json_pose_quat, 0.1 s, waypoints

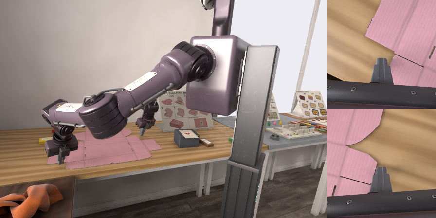R 514 -86 830, 41 -10 -91, -23 -97 1, 0. L 556 395 831, 41 -10 -91, -23 -97 0, 0. Base. Camera -202 769 1261, 53 -81 -23, -83 -56 6
{"right": {"position": [0.514, -0.086, 0.830], "rotation": [0.028, 0.970, -0.114, 0.214], "gripper": 0.000}, "left": {"position": [0.556, 0.395, 0.831], "rotation": [0.025, 0.970, -0.114, 0.214], "gripper": 0.000}, "base": [0.000, 0.000, 0.000]}

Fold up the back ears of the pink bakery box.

{"right": {"position": [0.515, -0.083, 0.812], "rotation": [0.025, 0.969, -0.115, 0.216]}, "left": {"position": [0.553, 0.393, 0.813], "rotation": [0.025, 0.970, -0.111, 0.216]}}
